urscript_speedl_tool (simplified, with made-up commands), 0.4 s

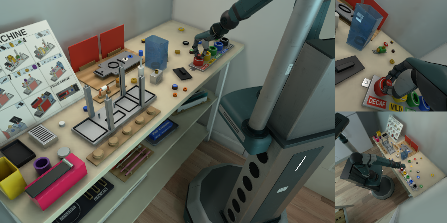R 190 572 1058, 0 100 0, -61 0 79, 17, tips 15 31 124, 24 62 125, 7 63 125. Base. Camera 1471, 4 66 75, 100 -7 0

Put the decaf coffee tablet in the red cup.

speedl(in_tool([0.000, 0.000, 0.005, 0.00, 0.00, 0.00]), a=5)
rq_move(212)
set_thumb([-0.001, -0.021, 0.006])
set_index([0.002, 0.015, 0.003])
set_middle([0.002, 0.014, 0.005])
set_base([0.000, 0.000, 0.000])
